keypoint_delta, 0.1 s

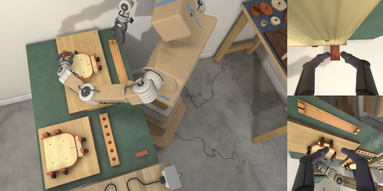R -95 1085 803, -25 93 -28, 62 -7 -78, 31, tips 0 -24 146, 0 24 146. L -435 1234 794, -25 47 85, -96 1 -28, 27, tips 0 22 146, 0 -21 146. Base. Camera 1327, 6 92 38, 100 -6 0

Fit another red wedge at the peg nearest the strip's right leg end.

R500500500t500500500i500500500 L500499500496501500505501502t500500500i500500500 B500500500
